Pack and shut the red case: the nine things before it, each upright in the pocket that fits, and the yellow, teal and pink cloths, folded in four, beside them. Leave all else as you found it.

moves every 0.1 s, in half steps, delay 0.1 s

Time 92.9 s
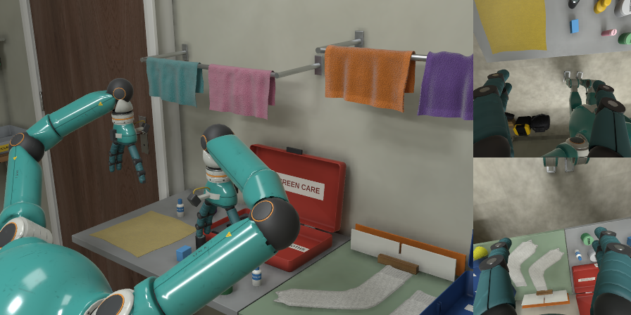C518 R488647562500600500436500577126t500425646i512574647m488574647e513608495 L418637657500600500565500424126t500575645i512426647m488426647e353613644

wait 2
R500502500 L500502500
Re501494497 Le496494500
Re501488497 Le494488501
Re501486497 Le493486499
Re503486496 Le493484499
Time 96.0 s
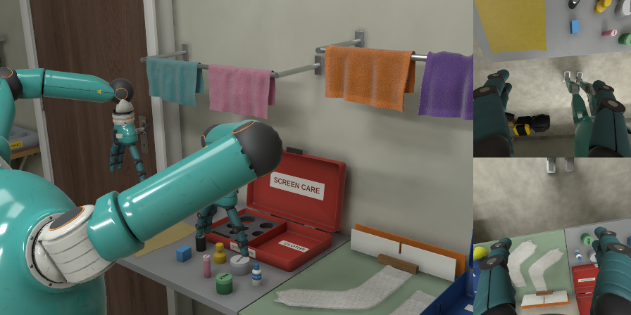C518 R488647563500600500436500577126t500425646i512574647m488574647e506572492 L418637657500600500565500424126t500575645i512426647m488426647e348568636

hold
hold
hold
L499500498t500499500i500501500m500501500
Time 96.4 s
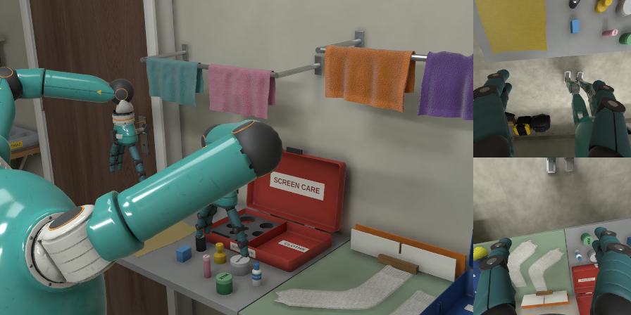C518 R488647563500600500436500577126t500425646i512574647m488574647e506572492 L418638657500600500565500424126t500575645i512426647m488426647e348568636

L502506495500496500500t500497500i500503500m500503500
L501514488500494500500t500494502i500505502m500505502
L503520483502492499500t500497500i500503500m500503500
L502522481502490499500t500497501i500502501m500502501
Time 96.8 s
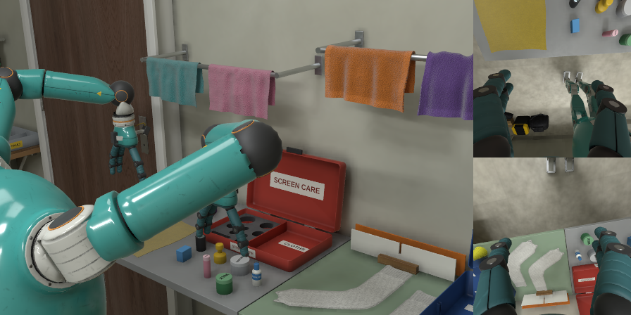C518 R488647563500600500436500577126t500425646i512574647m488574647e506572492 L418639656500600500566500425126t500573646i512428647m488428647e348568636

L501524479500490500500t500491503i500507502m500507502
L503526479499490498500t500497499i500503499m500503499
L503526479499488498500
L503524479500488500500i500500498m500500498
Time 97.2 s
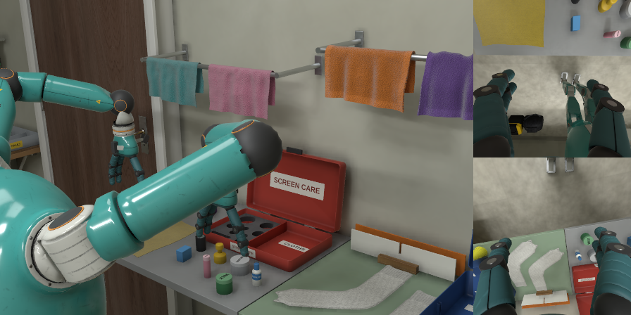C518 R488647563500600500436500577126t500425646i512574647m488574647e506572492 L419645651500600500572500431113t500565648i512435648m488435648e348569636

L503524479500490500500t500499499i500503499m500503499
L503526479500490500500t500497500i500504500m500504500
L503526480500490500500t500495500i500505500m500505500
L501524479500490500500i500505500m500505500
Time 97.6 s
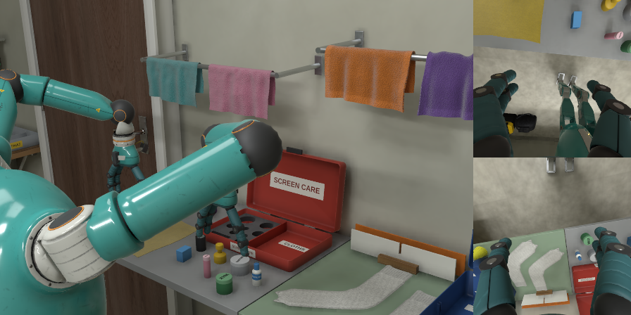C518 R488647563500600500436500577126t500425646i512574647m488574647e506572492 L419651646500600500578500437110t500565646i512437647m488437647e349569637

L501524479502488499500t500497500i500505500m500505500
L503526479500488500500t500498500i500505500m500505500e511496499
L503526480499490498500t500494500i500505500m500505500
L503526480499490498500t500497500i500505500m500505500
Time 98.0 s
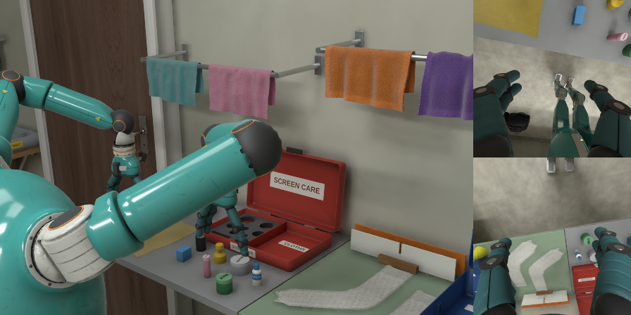C518 R488647563500600500436500577126t500425646i512574647m488574647e505572492 L419656643500600501582500443101t500561646i512442647m488442647e351570637

L501528479500490500500t500494500i500505500m500505500
L503526479500490500500t500498500i500505500m500505500
L503524479500490500500t500494500i500505500m500505500
L503526479500490500500t500498500i500501500m500501500
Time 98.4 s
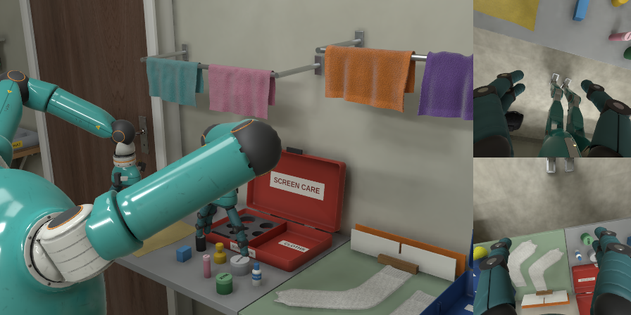C518 R488647563500600500436500577126t500425646i512574647m488574647e505572492 L420662638500600500587500450089t500555646i512449647m488449647e353570638

L503526479502490499500t500494500i500506500m500506500
L503526480500490500500t500499500i500503500m500503500
L502522481500490500500t500496500i500505500m500505500
L502516486500492500500t500497500i500503500m500503500
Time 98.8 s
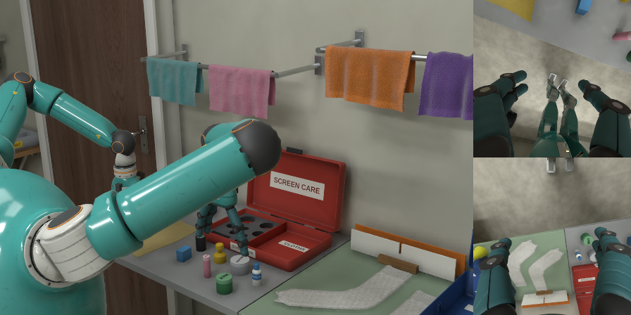C518 R488647563500600500436500577126t500425646i512574647m488574647e505572492 L421668633500600500590500457080t500551646i512454647m488454647e357571638

L500510491t500496500
L501506497499498498500t500496500
L500502500t500496500
Li500504500m500504500
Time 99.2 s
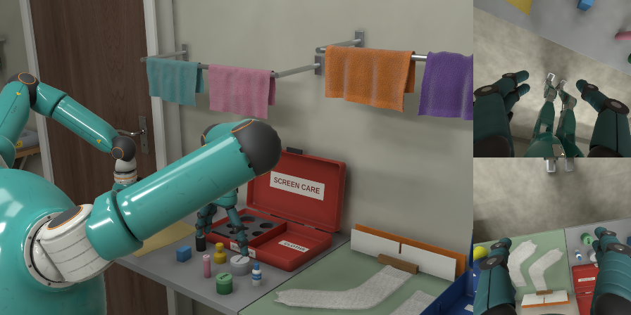C518 R488647563500600500436500577126t500425646i512574647m488574647e505572492 L421671631500600500592500461073t500547646i512456647m488456647e359572638

Li500501500m500501500
hold
B502502500
Li500499500m500499500 B505506501
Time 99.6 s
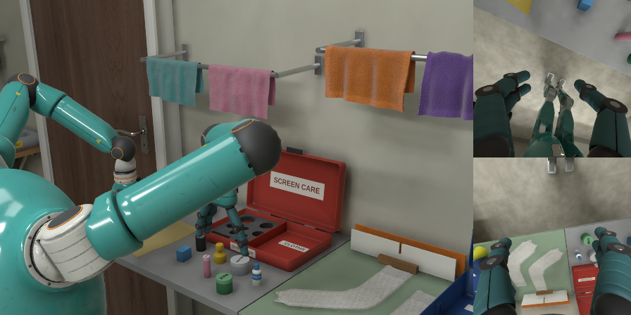C518 R488647563500600500436500577126t500425646i512574647m488574647e505572492 L421671631500600500592500461069t500544646i512458647m488458647e358572638

B508510503
B511513504
B515517504
R500500500 B518521505
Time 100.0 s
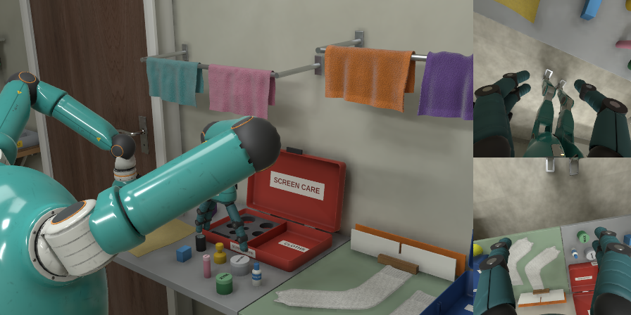C518 R488647569500600500435500576126t500425646i512574647m488574647e505572498 L420671637501600500593500462070t500544646i512457647m488457647e357572643

B521524506
B523527506
B525530507
B527532508
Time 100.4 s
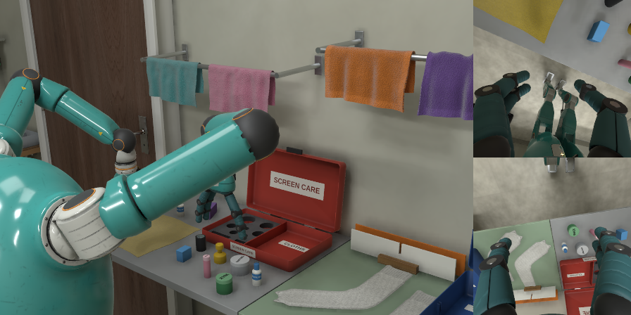C518 R487647586500600500434500575126t500425646i512574647m488574647e506572513 L418671652500600500593500464070t500544646i512457647m488457647e355572656

B529534508
B530536508
B532538509
B532538509
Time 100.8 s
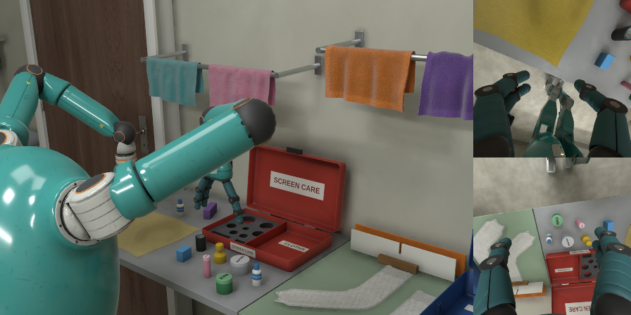C518 R485647608500600500432500573126t500425646i512574647m488574647e505572535 L414671673500600500594500466070t500544646i512457647m488457647e351572675

B533538509
B533539509
B532538510
B531537509
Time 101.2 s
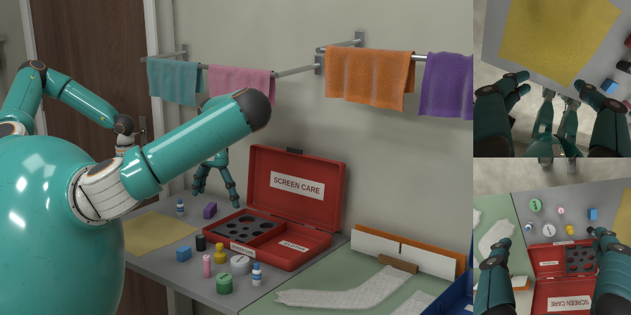C518 R482647630500600500430500571126t500425646i512574647m488574647e505572561 L410671693500600500595500468070t500544646i512457647m488457647e347572696

B530536509
B529535508
B527532508
B526530507
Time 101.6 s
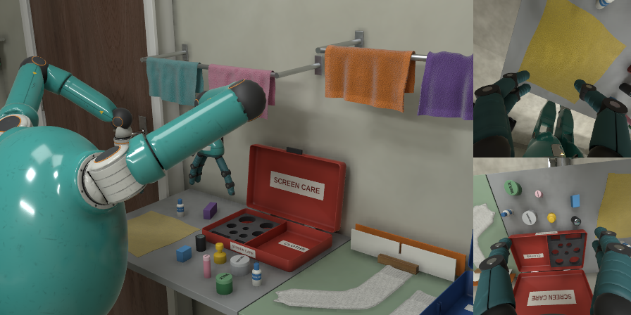C518 R478647656500600500428500569126t500425646i512574647m488574647e503572585 L404671717501600500596500471070t500544646i512457647m488457647e342572715

B523527506
B521524506
B518521505
B515518504
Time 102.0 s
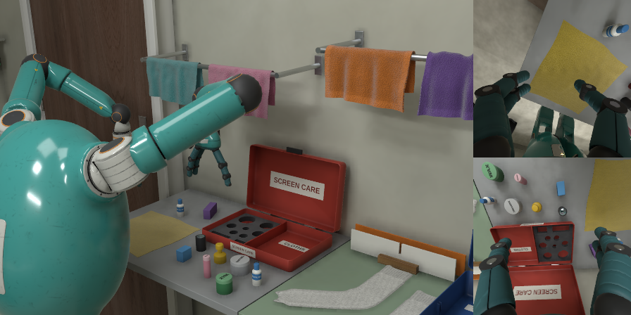C518 R475647673500600500427500568126t500425646i512574647m488574647e501572603 L400671732501600500596500473070t500544646i512457647m488457647e338572730

B511514503
B508510503
B505506502
hold
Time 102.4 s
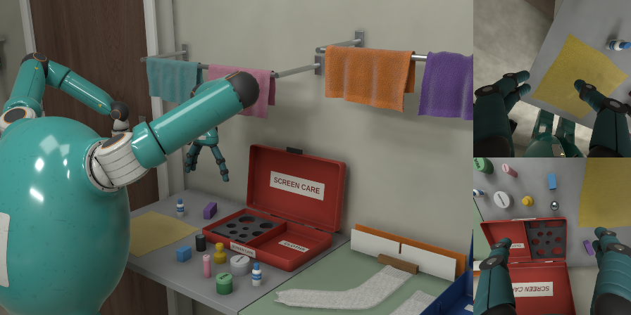C518 R474647681500600500426500567126t500425646i512574647m488574647e500572612 L398671739501600500597500474070t500544646i512457647m488457647e335572738

hold
hold
hold
hold
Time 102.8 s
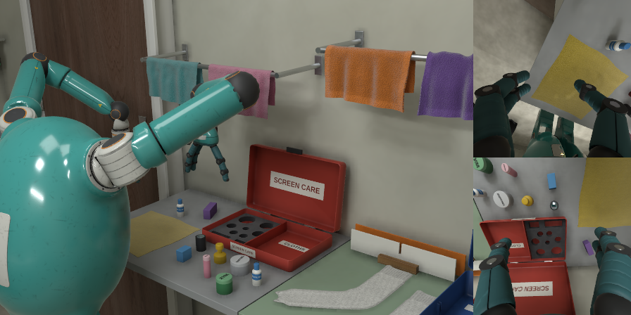C518 R474647681500600500426500567126t500425646i512574647m488574647e500572613 L398671739500600500597500474070t500544646i512457647m488457647e335572739

R500500500t500501500i500499500m500499500
R501502493
R503506483t500503500i500497500m500497500
R505512470t500505502i500496501m500496501
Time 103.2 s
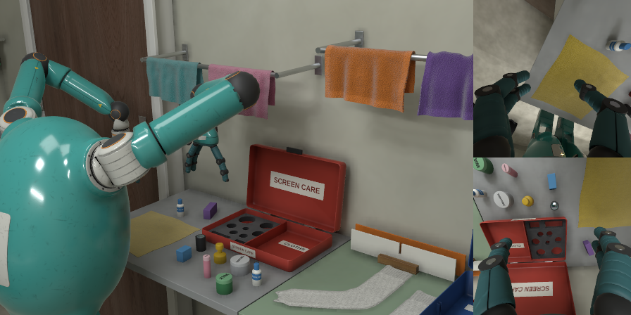C518 R474647680500600500426500567126t500426646i512573647m488573647e500572613 L398671740500600500597500474070t500544646i512457647m488457647e335572739

R506514459t500503500i500498500m500498500
R508516453t500503501i500498501m500498501
R509518451t500510502i500493502m500493502
R510518448t500502499i500497499m500497499
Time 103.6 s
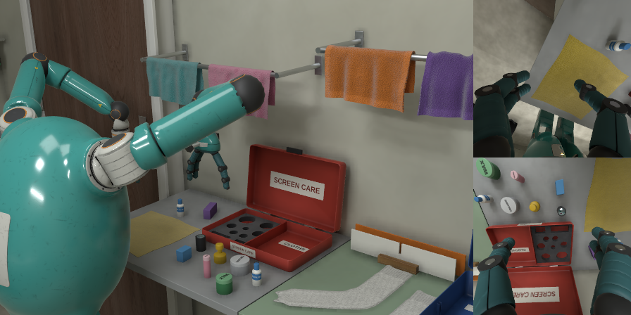C518 R475651671500600500426500567121t500431647i512569648m488569648e503573606 L398671740501600500597500474070t500544646i512457647m488457647e335572739

R510518448t500501499
R509518451t500499498i500500498m500500498
R509518451t500502499i500497499m500497499e505504457
R508518449t500503499i500495500m500495500e503500453
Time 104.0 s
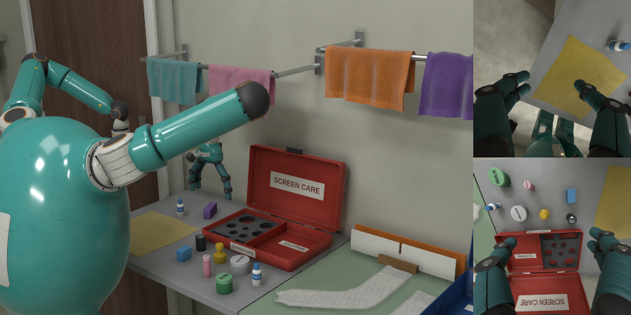C518 R477655660500600500426500567114t500434646i512565647m488565647e506574596 L398671740501600500597500474070t500544646i512457647m488457647e335572739

R508516449t500504500i500495500m500495500
R509516451t500503500i500495500m500495500
R509518451t500503500i500495500m500495500
R509518451i500495500m500495500
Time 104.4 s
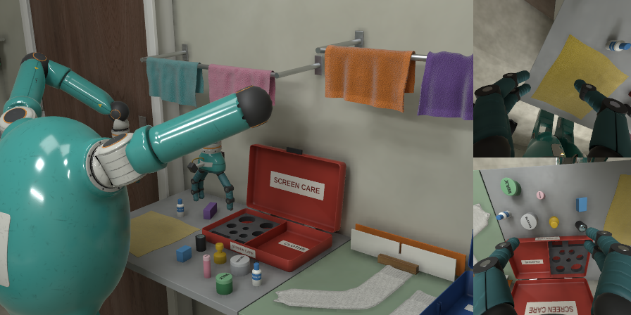C518 R479658650500600500426500567104t500438646i512560647m488560647e507575585 L398671740501600500597500474070t500544646i512457647m488457647e335572739

R508518449t500506500i500495500m500495500
R508518449t500503500i500495500m500495500
R509518451t500506500i500495500m500495500
R509518451t500502500i500496500m500496500
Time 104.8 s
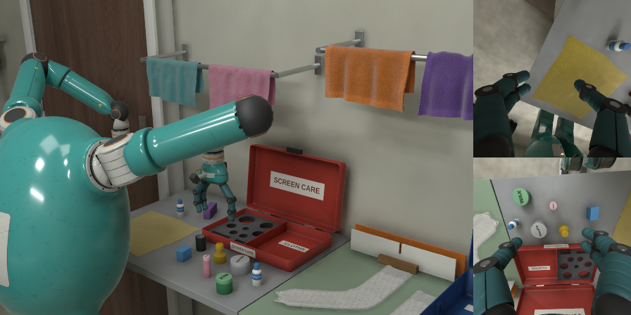C518 R481662639500600500426500567094t500443646i512554646m488554646e506578574 L398671740501600500597500474070t500544646i512457647m488457647e335572739

R509518451t500506500i500495500m500495500
R508518449t500502500
R509518451t500509500i500492500m500492500
R508520453t500503500i500495500m500495500
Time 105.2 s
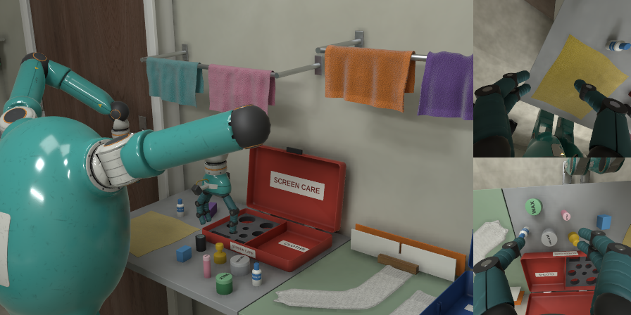C518 R483666627500600500426500567083t500448646i512548646m488548646e504581562 L398671740501600500597500474070t500544646i512457647m488457647e335572739

R506524459t500503500i500496500m500496500e484492468 Le498500501
R506528468t500502500i500498500m500498500e486474489 Le498500501
R504528478t500503500e489474501
R503530479t500504500e495486503
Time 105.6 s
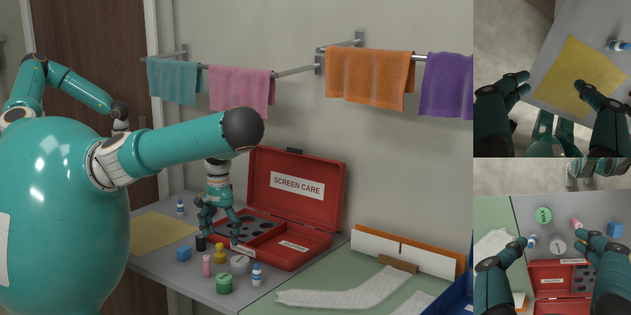C518 R484672619500600500426500567074t500452646i512543646m488543646e501580554 L398671739501600500597500474070t500544646i512457647m488457647e335572739

R503536479t500504500i500498500m500498500e501500502
R503552480t500502500i500497500m500497500e510512511
R503564483t500507500i500493500m500493500e517522520
R501554488t500502500i500498500m500498500e517526516
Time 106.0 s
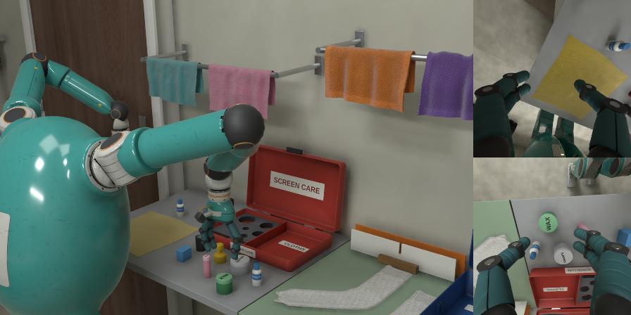C518 R485681614500600500426500567068t500456646i512541646m488541646e501579555 L398670739501600500597500474070t500544646i512457647m488457647e335572739

R499536494i500501500m500501500e513522507
hold
R499504498
hold
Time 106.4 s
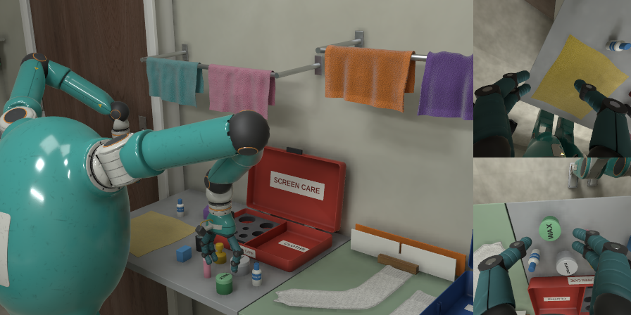C518 R485688613500600500426500567064t500458646i512540646m488540646e503583558 L398671739500600500597500474070t500544646i512457647m488457647e335572739

hold
R501504497t500501500i500499500m500499500
R502510495t500503500i500497500m500497500
R502516495t500506499i500495500m500495500e506514499
R502522495t500503500i500497500m500497500e505516502
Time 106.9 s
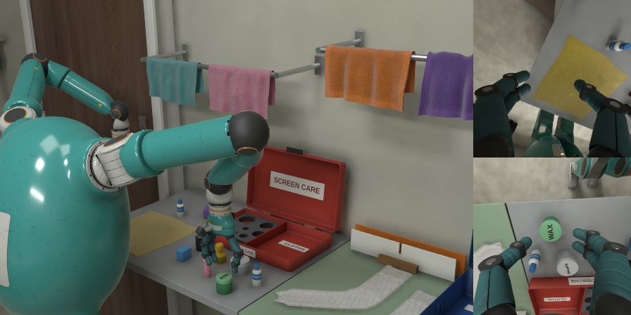C518 R485689613500600500426500567064t500459646i512540646m488540646e503583558 L398671740500600500597500474070t500544646i512457647m488457647e335572739

R503530496t500504500i500496500m500496500e507520505 Le498504501
R502534499t500510498i500492499m500492499e509522509 Le501492497
R499530498t500503500i500498500m500498500e509520513
R499526498t500499500e509518509
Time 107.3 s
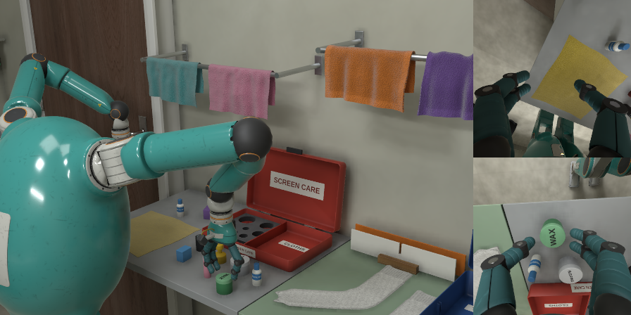C518 R485695612500600500426500567051t500466645i512534646m488534646e505588559 L398670740501600501597499474070t500544646i512457647m488457647e334572739

R501510502t500496501
R498504501
hold
R500500500
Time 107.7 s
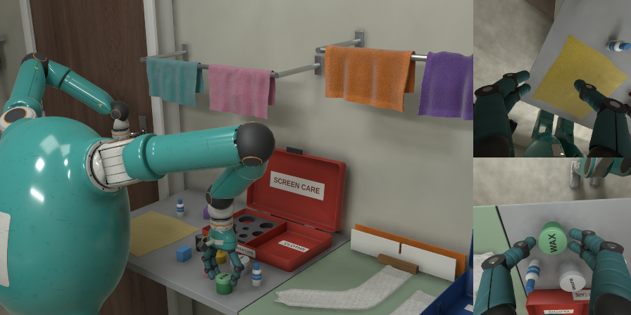C518 R485698612500600500426500567052t500465645i512534646m488534646e506590560 L398671740501600500597500474070t500544646i512457647m488457647e335572739

Rt500504500i500496500m500496500
Rt500505500i500495500m500495500
Rt500505500
Rt500505500i500495500m500495500
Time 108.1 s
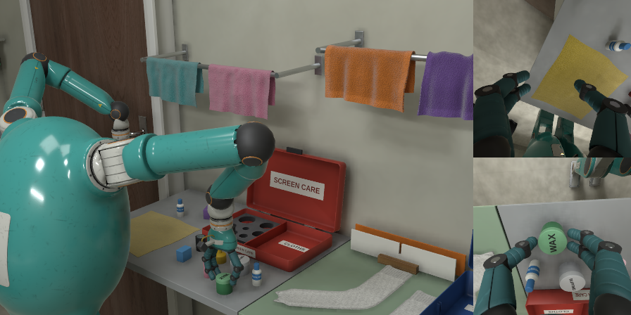C518 R485698612500600500426500567045t500469645i512531646m488531646e506590560 L398671740500600500597500474070t500544646i512457647m488457647e335572739

Rt500505500i500495500m500495500
Rt500505500i500495500m500495500
Rt500501500i500500501m500499500
Rt500505498i500497499m500497499
Rt500509497i500494498m500494498
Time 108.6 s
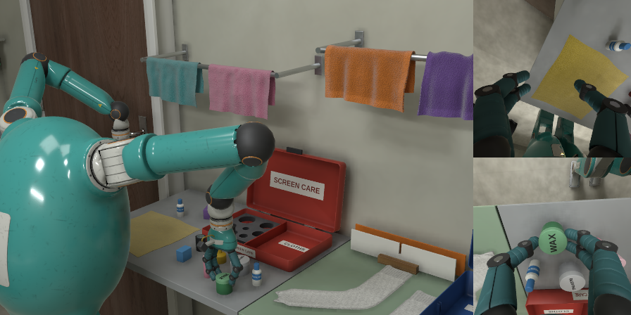C518 R485698612500600500426500567038t500472646i512527647m488528647e506590560 L398671740500600500597500474070t500544646i512457647m488457647e335572739

Rt500512497i500491498m500491498
Ri500492498
Ri500492498m500491498
hold
hold
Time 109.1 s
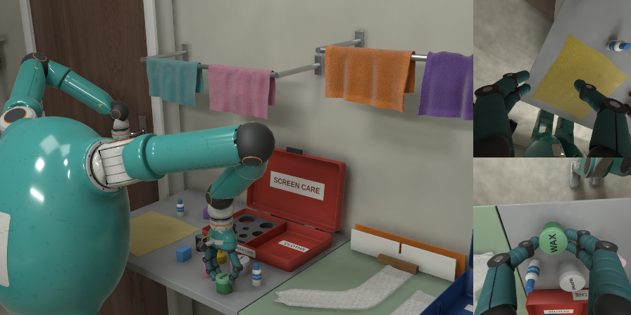C518 R485698612500600500426500567037t500473645i512527646m488527646e506590560 L398671739500600500597500474070t500544646i512457647m488457647e335572739

R500488500
R500472500
R498448501
R498432505
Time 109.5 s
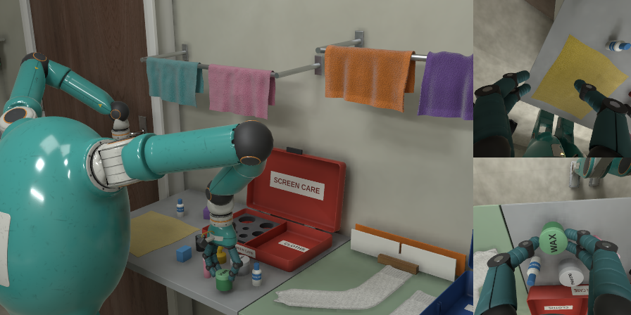C518 R485694612500600500426500567037t500473645i512527646m488527646e505589558 L398671740500600500597500474070t500544646i512457647m488457647e335572739

R502428521
R504438543
R507464566
R508490581e530486590
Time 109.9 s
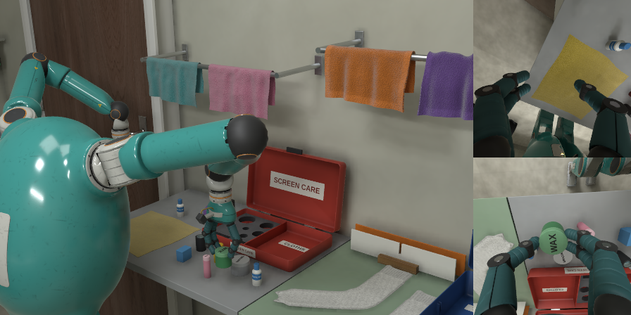C518 R486680618500600500426500567037t500473645i512527646m488527646e502584555 L398671739500600500597500474070t500544646i512457647m488457647e335572739

R508502586e527488598
R508504586e520496597
R506504587e515500591
R508504586e509502588
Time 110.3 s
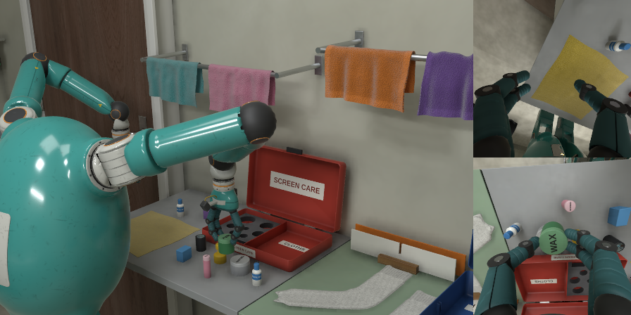C518 R487680637500600499426500567036t500473645i512527646m488527646e508582575 L398671740500600500597500474070t500544646i512457647m488457647e335572739

R508504586
R507506584
R507506584
R509506585
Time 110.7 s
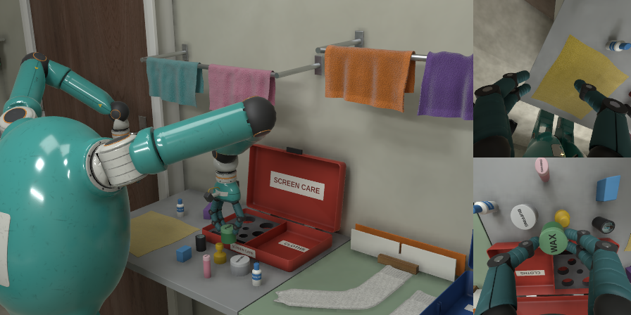C518 R489681656500600499426500567036t500473645i512527646m488527646e509583594 L398671740500600500597500474070t500544646i512457647m488457647e335572739

R517510581
R525516579e489520566
R533524573e488526560
R541528569e490534555
